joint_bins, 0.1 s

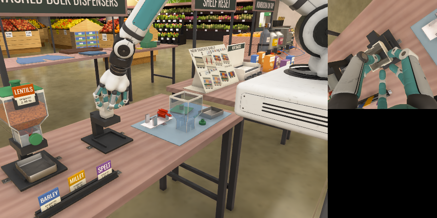R joints -24 42 99 -32 17 -130, 679 230 177, 45 3 -89, -89 -5 -45, 35, tips 0 -22 147, 33 -12 148, 16 21 147, -16 22 147, -33 -12 148. Torso joints 748. Base. Camera -86 694 480, 66 -66 -36, -71 -71 -1

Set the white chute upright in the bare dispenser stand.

128 131 127 124 126 132 55 128 128 128 128 128 128 128 128 128 128 128 128 128 128 128 128 128 128 128
